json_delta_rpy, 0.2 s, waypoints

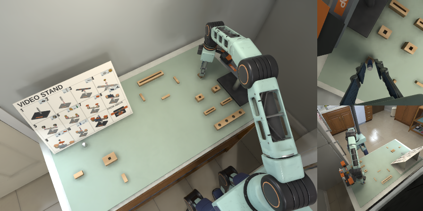R 650 -224 69, 0 0 -100, -70 71 0, 34. Base. Camera 169 357 987, 40 -25 -88, -52 -85 0

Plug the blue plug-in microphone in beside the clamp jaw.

{"arm": {"position": {"x": -0.1, "y": 0.0, "z": -0.1}, "grip": 0.00}, "base": {"forward": -0.1, "left": 0.0, "turn_left": 0.0}}
